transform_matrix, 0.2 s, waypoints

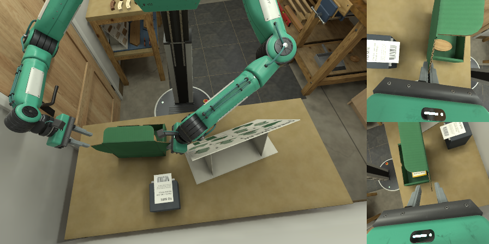R 641 -328 233, 0 50 -87, 100 0 0, 36. L 641 -15 148, -1 -50 -87, -100 0 1, 2. Base. Camera 907 90 876, -46 -6 -89, -1 100 -6
right matrix: -0.003 1.000 -0.002 0.641 0.867 0.003 0.499 -0.328 0.499 -0.001 -0.867 0.233; gripper: 0.036
left matrix: 0.002 -1.000 -0.007 0.641 -0.868 0.002 -0.497 -0.015 0.497 0.007 -0.868 0.148; gripper: 0.002
base: 0.000 0.000 0.000

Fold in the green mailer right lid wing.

right matrix: 0.000 1.000 -0.004 0.648 0.867 0.002 0.499 -0.326 0.499 -0.003 -0.867 0.165
left matrix: 0.011 -1.000 0.001 0.642 -0.866 -0.010 -0.501 -0.014 0.501 0.005 -0.866 0.147; gripper: 0.000
